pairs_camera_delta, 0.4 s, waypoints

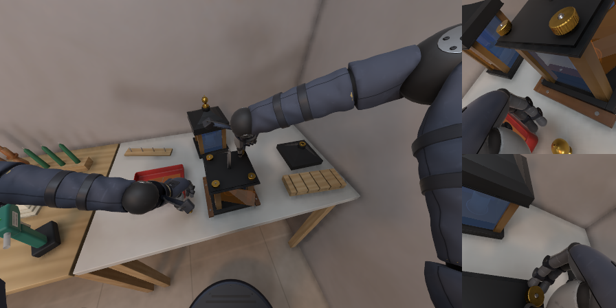R 38 -12 596, 0 71 71, 18 -69 70, 18, tips 15 29 124, 24 62 125, 7 62 125, -10 41 60, -21 40 55. L -160 167 558, 0 71 70, -26 68 -69, 40, tips 15 -20 124, 24 -74 126, 6 -74 125, -10 -40 66, -22 -39 59. Base. Head 0 45. Camera 589, 0 -71 -70

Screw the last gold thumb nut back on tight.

R: position x=+1 y=+0 z=+1 rotation rx=+0.1 ry=+34.8 rz=+34.4 grip=-14 thumb thumb_x=+1 thumb_y=+7 thumb_z=-1 index index_x=-1 index_y=-4 index_z=-1 middle middle_x=+0 middle_y=-3 middle_z=-1 ring ring_x=+0 ring_y=+2 ring_z=-4 little little_x=+0 little_y=+1 little_z=-3 | L: position x=+0 y=+0 z=+0 thumb thumb_x=+0 thumb_y=+0 thumb_z=+0 ring ring_x=+0 ring_y=+0 ring_z=+0 little little_x=+0 little_y=+0 little_z=+0 | base forward=+0 left=+0 turn_left=+0.0 | head pan=+0.0 tilt=+0.1
